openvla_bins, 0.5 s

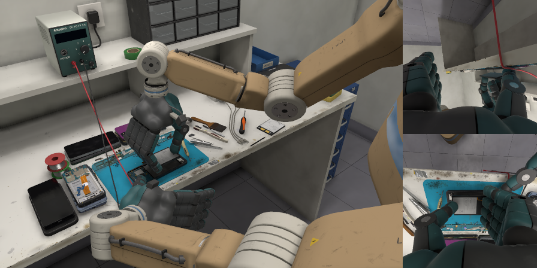R -110 49 935, 1 85 53, -78 33 -52, 58, tips 0 -43 180, 43 41 184, 14 41 184, -14 41 184, -43 41 184. L -78 159 864, 33 -9 94, -90 -33 29, 156, tips 0 97 180, 43 -93 183, 14 -93 183, -14 -93 183, -43 -93 183. Camera 1398, -2 -82 -58

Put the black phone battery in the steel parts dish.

129 126 128 128 128 128 71 128 128 128 128 128 128 128 128 128 128 128 128 128 128 128 128 128 128 128 128 128 243 128 128 128 128 128 128 128 128 128 128 128 128 128 128 128
